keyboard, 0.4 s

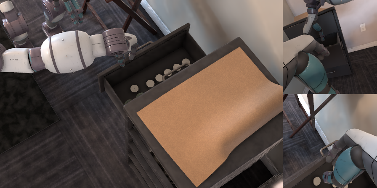R -19 1558 795, 0 97 -23, 47 20 86, 27, tips 21 34 153, 30 81 155, 6 80 155. L -271 1546 997, 6 92 -39, -70 31 64, 119, tips 22 14 152, 30 -130 154, 6 -130 154. Camera 2190, 3 93 38, 100 -3 0

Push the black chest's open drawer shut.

R> a54 f52 w50 k21 q11 l2 x3 thumb 0 3 0 index 0 -2 0 middle 0 -2 0
